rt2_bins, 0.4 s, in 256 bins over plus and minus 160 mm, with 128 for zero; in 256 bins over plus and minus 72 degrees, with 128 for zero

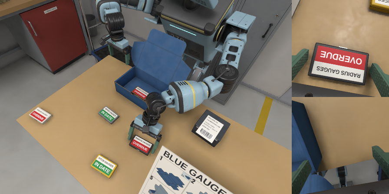R 503 -191 130, 1 -1 -100, 0 -100 1, 110. L 773 192 19, 50 8 -86, 15 -99 0, 110. Base. Camera 993 371 712, -50 -37 -79, -62 78 3

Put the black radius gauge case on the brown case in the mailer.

0 128 128 128 128 128 128 0 128 128 128 128 128 128 57 128 128 128
